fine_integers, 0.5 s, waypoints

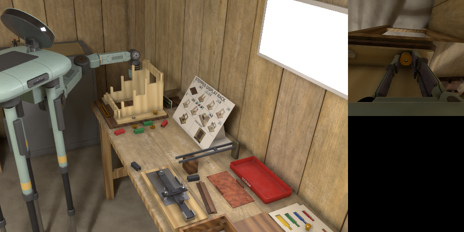R 866 -138 58, -6 -11 -99, 82 -58 1, 28. Base. Camera -982 -1281 1051, 80 37 -48, 44 -90 4
86632,-13758,5831,27238,14123,-1618,2761,0,0,0

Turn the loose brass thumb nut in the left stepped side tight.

86639,-13748,5815,30149,-2103,-783,2287,-6,-5,0
